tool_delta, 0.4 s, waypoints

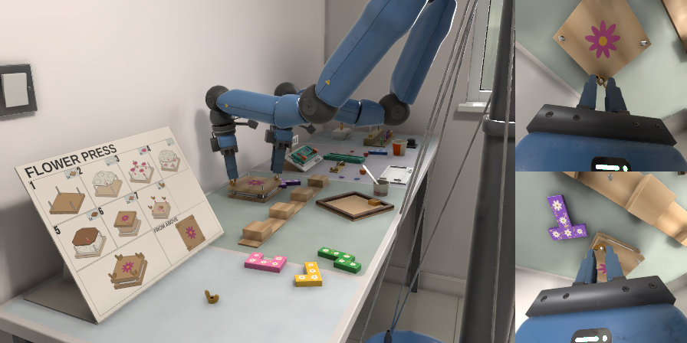R 51 368 1322, -14 99 -5, 18 -2 -98, 20. L -81 368 1277, 14 99 5, 18 2 -98, 20. Base. Camera 443, 0 27 96, 100 2 0

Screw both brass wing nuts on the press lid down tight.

R501501506500500413500 L499500508499500413500
